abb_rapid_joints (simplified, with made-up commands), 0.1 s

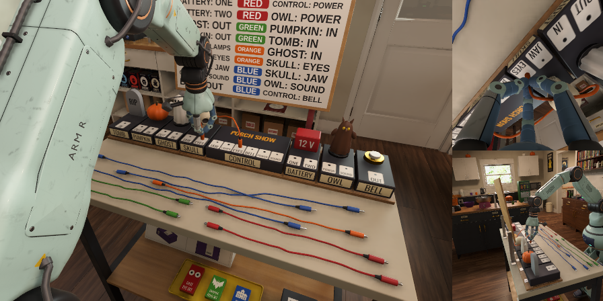R joints -9 31 81 -1 48 -5, 588 101 88, 18 5 -98, 95 25 18, 2, tips 0 -6 145, 8 6 146, -10 7 147. Torso joints 200. Base. Camera -41 -224 491, 77 30 -56, 36 -93 0
MoveAbsJ [-9.1,30.6,80.5,-0.7,48.0,-5.4], v10, fine, tool0;
g_MoveTo 2.1;
Set_thumb [0.0,-5.7,145.4];
Set_index [8.0,5.7,146.0];
Set_middle [-9.6,6.7,146.9];
Set_torso [200.0];
Set_base [0.0,0.0,0.0];

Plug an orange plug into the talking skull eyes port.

MoveAbsJ [-9.1,30.6,80.3,-0.6,48.7,-5.5], v10, fine, tool0;
g_MoveTo 19.1;
Set_thumb [0.0,-18.7,146.4];
Set_index [16.0,9.7,146.0];
Set_middle [-16.6,9.7,145.9];
Set_base [0.1,-0.1,0.0];
